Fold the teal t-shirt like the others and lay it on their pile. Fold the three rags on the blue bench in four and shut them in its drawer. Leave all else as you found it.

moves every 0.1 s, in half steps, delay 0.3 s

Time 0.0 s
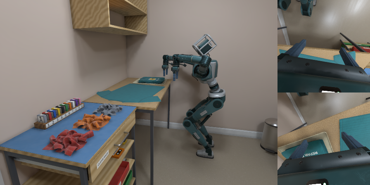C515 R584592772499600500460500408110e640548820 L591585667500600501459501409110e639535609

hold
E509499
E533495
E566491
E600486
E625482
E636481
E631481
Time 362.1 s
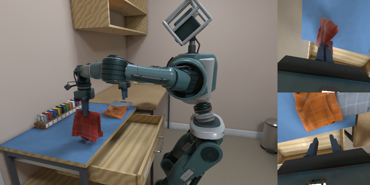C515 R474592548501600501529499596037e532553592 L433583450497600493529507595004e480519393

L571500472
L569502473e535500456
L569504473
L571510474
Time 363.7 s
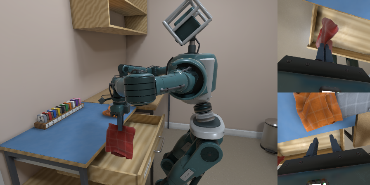C515 R474592548501600501529499596037e532553592 L476596432498600493529507596004e500528365

hold
hold
hold
hold
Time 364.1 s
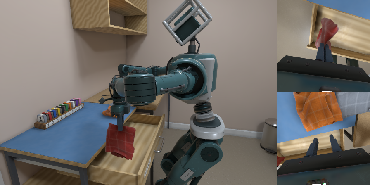C515 R474592548501600501529499596037e532553592 L476596432498600494529507596004e500528365

hold
hold
hold
hold
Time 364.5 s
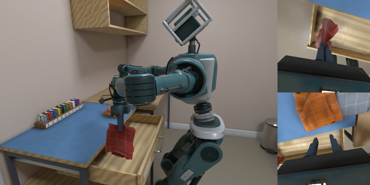C515 R474592548501600501529499596037e532553592 L476596432498600494529507596004e500528365

hold
hold
hold
hold
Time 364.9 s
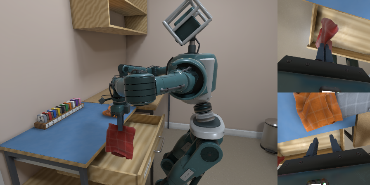C515 R474592548501600501529499596037e532553592 L476596433498600494529507596004e500528365

hold
L497496490
L494490481
L489484470502500499500
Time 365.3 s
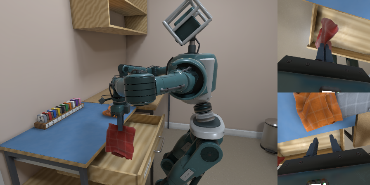C515 R474592548501600501529499596037e532553592 L476596433498600494529507596004e500528365

L486482460
L483484453502500501500
L482488447502500501500
L481494445504500499500
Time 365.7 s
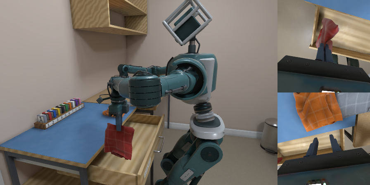C515 R474592548501600501529499596037e532553592 L474593428499600494529506596004e504529362

L480500443504500499500
L482510441504500499500
L482516443
L485524450502500499500
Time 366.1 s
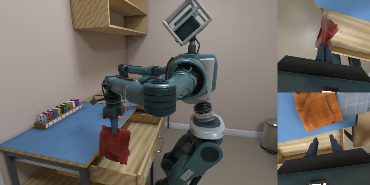C515 R474592548501600501529499596037e532553592 L470591417499600497529503596004e513532357

L486530462502500501500
L491544471502500499500
L495554483
L501550502498500501500
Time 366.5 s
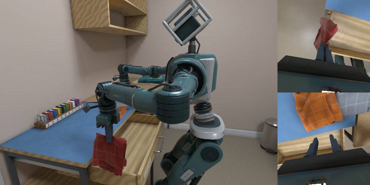C515 R474592548501600501529499596037e532553592 L467594406500600499529501596004e521536353

L507538523495500504500
L513528544492500502500
L517522555490500503500e448486522
L518520559490500503500e446484527
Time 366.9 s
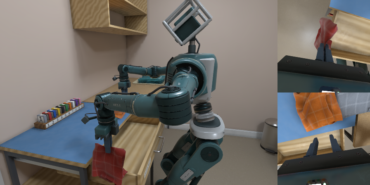C515 R474592548501600501529499596037e532553592 L466605403500600499529501596004e522537353

L519518555490498503500
L518520553489498504500
L515522550489500504500
L515528548489500504500
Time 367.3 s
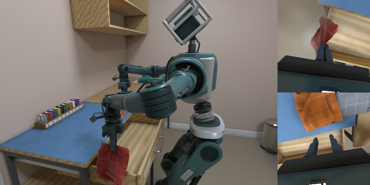C515 R474592548501600501529499596037e532553592 L470610415497600492529509595004e512534357

L513536544488500502500
L512542540488500502500
L512544538489500504500e439510561
L512544538489500504500
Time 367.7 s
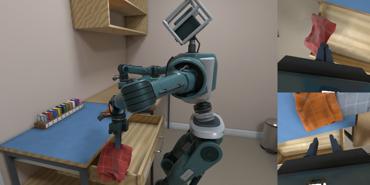C515 R474592548501600501529499596037e532553592 L473616425495598483528518594004e499534366

L509542537489500504500
L511544536489500504500
L511546534489500504500
L511546534490500503500
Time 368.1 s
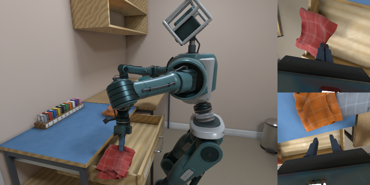C515 R474593548501600501529499596037e532553592 L475624433493597475528526593004e486536379

L511544536492500502500
L511544536494500502500
L509542537494500502500
L509540535
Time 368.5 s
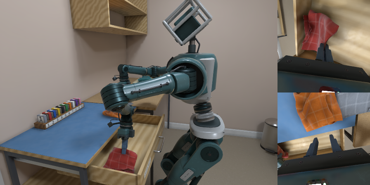C515 R474592548501600501529499596037e532553592 L478635441490594467527534590004e478543393

L510534533498500501500
L508526525
L506518519
L504510511
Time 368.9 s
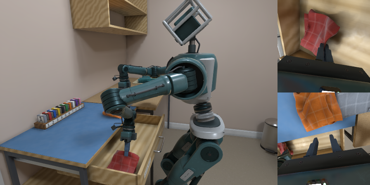C515 R474592548501600501529499596037e532553592 L480643448489593464527538589004e475550405

hold
hold
hold
L502508501
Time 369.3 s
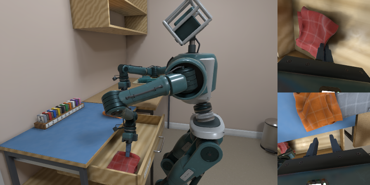C515 R474592548501600501529499596037e532553592 L481647453489593464526538589004e474554411

L503516503500502500505
L504518505502502499500
L502512508504500499515
L502504512506500498500
L503500518508500498508
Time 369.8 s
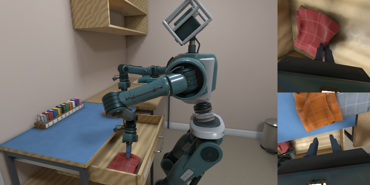C515 R474592548501600501529499596037e532553592 L482649453489593464527538589007e475555411

L509498529510500497500
L512498538511500496500
L512496540511500496500
L511492536510500497500
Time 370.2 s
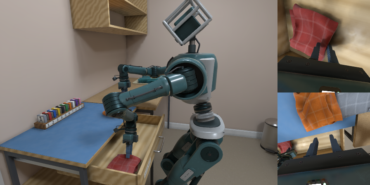C515 R474592548501600501529499596037e532553592 L483650456490594468528533590024e475556411

L510478526510500497500e495486506
L508462519508500500500
L504452507506500500500
L503450503506500498500
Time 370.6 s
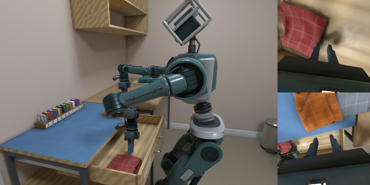C515 R474592548501600501529499596037e532553592 L485649464493597476529525592024e475557414

L501452498
L500456494
L498460488
L498464486
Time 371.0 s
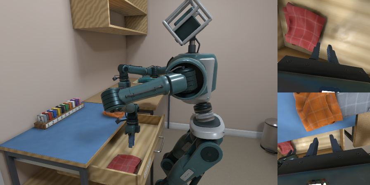C515 R474592548501600501529499596037e532553592 L486639466493598480529521594024e474551411

L498470488
L497480490
L498490494
hold
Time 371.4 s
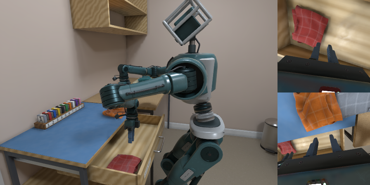C515 R474592548501600501529499596037e532553592 L486630463494598480529521594024e474546407

hold
hold
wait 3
L502502501
hold
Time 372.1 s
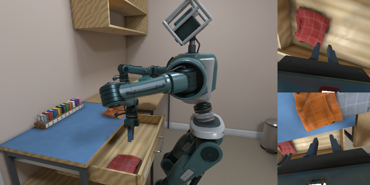C515 R474592548501600501529499596037e532553592 L486628462494598480529521594024e474544405

L500500500
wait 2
R499500504500506500500 L500494500
R497500509500512500503 L500488500502498499500
R494502514500518500500 L500480500504498501500
R493502517501524498500e501490504 L499476498506498500500
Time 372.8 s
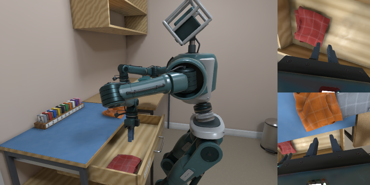C515 R474592548501600501529499596037e532553592 L486629462494598480529521594024e474545405

R492502521501530498500 L499470498508498500500
R492500523502534499500 L497468497508496500497
R492502523502534499500 L496468495506496500500
R491504524499534498500 L496470495506496500500
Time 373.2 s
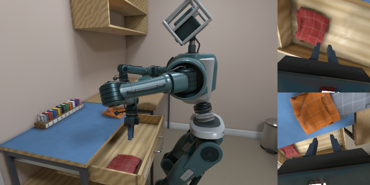C515 R473593551502600501541498591040e533553592 L486625462494598483528518594024e474543403

R491504524499534498503 L496472495508498500500
R491504524502534499500 L496474495508498500500
R491504524502532499500 L496476493508496500500
R491504524501532498500 L493478492508496500500
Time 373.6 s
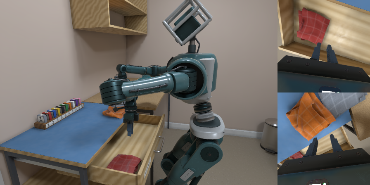C515 R471593556503600501562497578040e533552593 L485618461494599488525513596021e476539397

R491504524501534498500 L493480492508496500500
R492504523502534499500 L493482492510496499497
R492504523502534499500 L493484490512494498500
R491506526502534499500 L490484486515494500500
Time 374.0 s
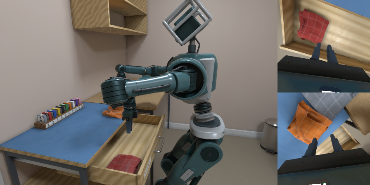C515 R469594561504600500579496561043e533553593 L484613460495600494523507597021e479537390

R491506524501532498500 L485484486515494500500
R492506523501532498500 L482486482515494500500
R491506524501534498500 L480486481516494499500
R491508524502534499503 L476486478516492499497
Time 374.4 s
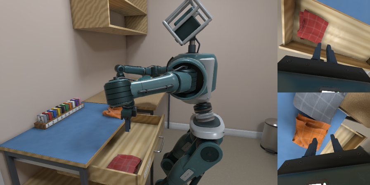C515 R467595566505600500592495539043e533553593 L482609457495600503519498598018e484536382

R490508522500534500500 L474486477515492500500
R492508523500532500500 L473488475515494500500
R492510523501532498500 L470488471515494500500
R492510523501534498500 L468488470516494499500
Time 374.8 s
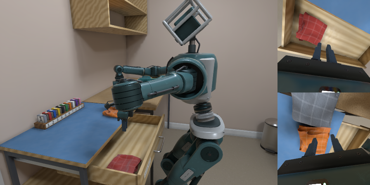C515 R466596570507600499598493519044e533553592 L479607454496599513515488598017e492536372

R490510522502534499500e496494499 L465490469516492499500
R491510524502534499500 L463492467515492500497
R491510526502534499500 L462492466515494500500
R491510524501532498500 L462494466515494500500
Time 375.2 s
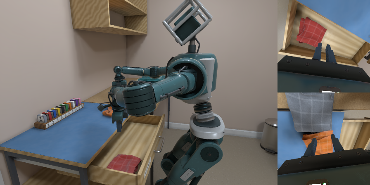C515 R464598575507600498600493495046e532554592 L473604448495597523510477597015e501536364

R492510521501530498500 L463496467515494500500
R493508519500526500500 L467496468513494500500
R494508514500522500500 L473498475511496501500
R497506511502516499500 L480500481506496500503
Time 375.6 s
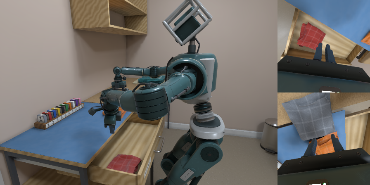C515 R462600581508600497594492467046e532553591 L464602440494593535505465594012e509536359

L489500491
R499500502500502500500 L497500497500500500495
hold
R500500500
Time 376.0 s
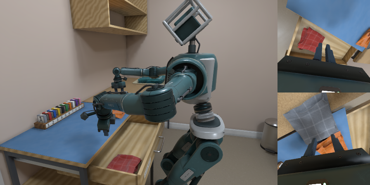C515 R460602584508600496587491452046e531554591 L458602435493591542502458591015e512536357

hold
hold
hold
B500500501
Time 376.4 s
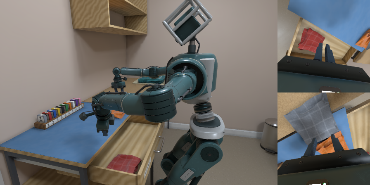C515 R460602584508600495587491451046e531554591 L458602434493590542502458591010e512536357

B500500504
B500500508
B500500512
B500500514
B500500515
B500500515
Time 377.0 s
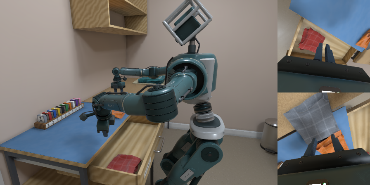C515 R459602583508600496587491452046e530554590 L458602433493591542501458591010e514536356

B500500513
B500500510
B500500505
hold
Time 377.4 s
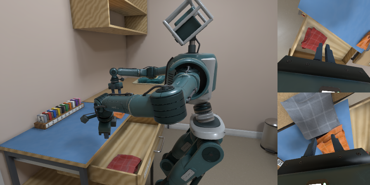C515 R455602578508600496589491456046e525554588 L460602428491590542497458591010e519536353

B500500501
hold
B500500503
B500500503
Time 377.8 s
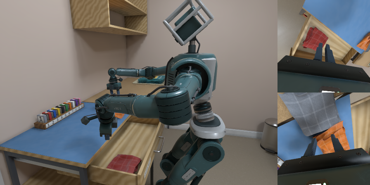C515 R453602575508600496590491458046e523554587 L461602426490590541495458591010e521536352

B500500504
B500500505
B500500506
B500500506
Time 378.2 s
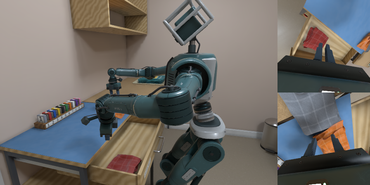C515 R452602574508600496591491458046e522554587 L461602425490591541495458591010e522536352

B500500506
B500500507
B500500508
B500500508
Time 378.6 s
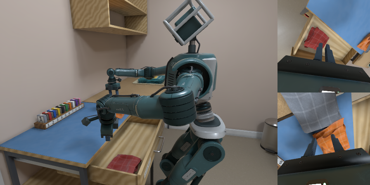C515 R450602572508600496591491460046e520554586 L462602423489591541493458591010e524536351

B500500508
B500500509
B500500509
B500500509
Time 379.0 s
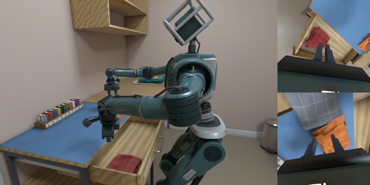C515 R448602570508600496592491462046e518554584 L463602421488590541491458590010e527536350

B500500509
B500500509
B500500509
B500500509
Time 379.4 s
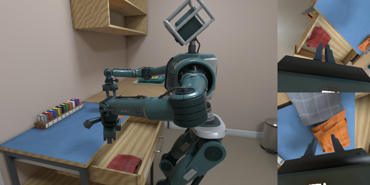C515 R446602567508600497593491464046e515554583 L465602418487590541489458590010e530536349

B500500509
B500500508
B500500507
B500500507
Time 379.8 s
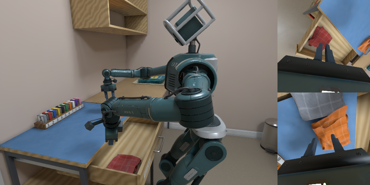C515 R444602563508600497594491466046e512554581 L466602415486591540487458590010e534536348

B500500507
B500500506
B500500505
B500500505
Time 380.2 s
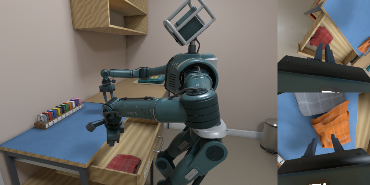C515 R442602560508600497595491469046e510554580 L468601412485591540484458589010e537536347

B500500504
B500500503
B500500502
B500500502
